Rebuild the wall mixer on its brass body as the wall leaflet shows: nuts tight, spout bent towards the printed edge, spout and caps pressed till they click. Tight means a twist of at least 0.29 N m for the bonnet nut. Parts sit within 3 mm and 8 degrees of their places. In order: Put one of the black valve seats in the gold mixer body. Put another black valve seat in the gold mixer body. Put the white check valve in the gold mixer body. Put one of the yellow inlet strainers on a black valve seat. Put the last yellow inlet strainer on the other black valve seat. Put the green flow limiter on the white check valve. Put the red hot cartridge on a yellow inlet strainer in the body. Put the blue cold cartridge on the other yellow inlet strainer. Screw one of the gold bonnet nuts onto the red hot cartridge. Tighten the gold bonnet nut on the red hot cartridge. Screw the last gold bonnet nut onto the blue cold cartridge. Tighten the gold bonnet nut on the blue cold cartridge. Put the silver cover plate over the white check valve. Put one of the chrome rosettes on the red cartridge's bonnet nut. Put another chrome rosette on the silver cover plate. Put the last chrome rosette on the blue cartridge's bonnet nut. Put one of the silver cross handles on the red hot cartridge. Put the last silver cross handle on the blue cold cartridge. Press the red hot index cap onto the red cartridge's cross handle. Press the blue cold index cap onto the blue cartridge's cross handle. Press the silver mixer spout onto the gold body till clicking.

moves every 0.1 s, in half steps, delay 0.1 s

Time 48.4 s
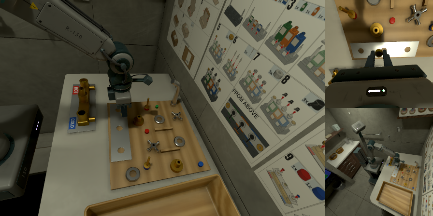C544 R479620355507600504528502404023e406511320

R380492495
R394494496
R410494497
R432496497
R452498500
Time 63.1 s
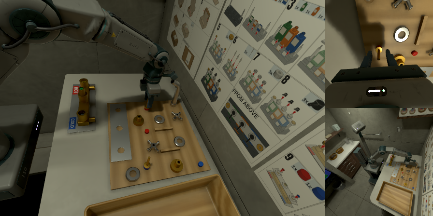C544 R508629382499600501528501404040e443533335

hold
hold
R500500500500500500460
hold
hold
hold
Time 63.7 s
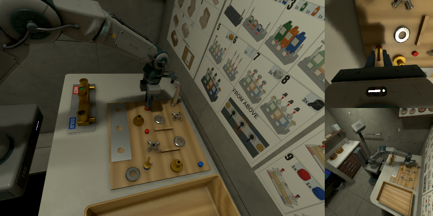C544 R508630382499600501528501404007e444534335

hold
hold
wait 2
R496480502
R486464503
R456462510
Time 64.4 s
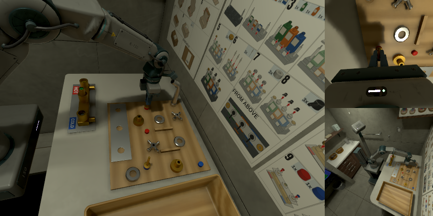C544 R507626382499600501528501404007e442532334

R423472519
R397476528
R385478530
R379478531
R377476531
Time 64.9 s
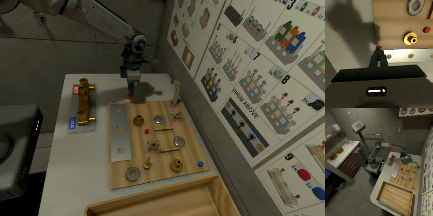C544 R481620389500600501528501404007e425520334

R375476533
R377476531
R377478531
R381478531
R395480528
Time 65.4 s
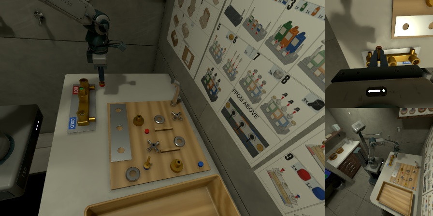C544 R448614397500600500528500404007e406512332

R411484523
R435488515502500502500
R456490510
R478494505
hold
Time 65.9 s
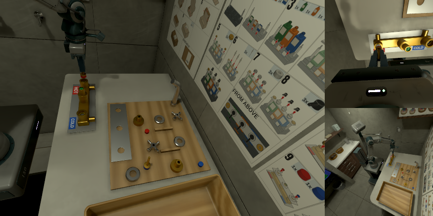C544 R432611401499600501528501404007e398510330

hold
hold
R500514502500500498500
R500526502
R500528502
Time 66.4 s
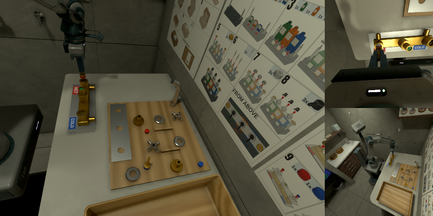C544 R432614401500600501528501404007e399511331

R500518500
R500512500
R500510500
hold
hold
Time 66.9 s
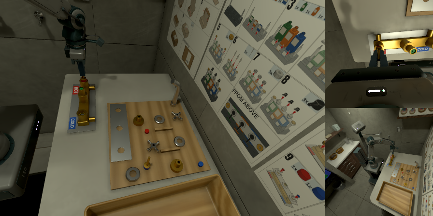C544 R432617401500600501528501404007e401511333

hold
R500506500
R500512500
R500512500
R502508500
hold
